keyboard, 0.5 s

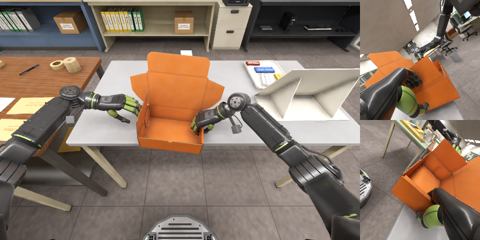R 99 563 393, -4 100 6, -100 -4 3, 3, tips 16 44 122, 20 63 125, 5 63 123, -12 62 121, -27 63 108. L -192 468 400, 54 84 1, -84 54 -2, 50, tips 15 -14 124, 21 -79 125, 4 -79 125, -13 -80 122, -27 -82 109. Base. Head 0 50. Camera 1363, 0 77 64, 100 0 0

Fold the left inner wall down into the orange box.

R> x3 thumb 0 2 -1 index 0 -2 1 L> d42 f23 j11 index 1 -3 0 middle -1 0 0
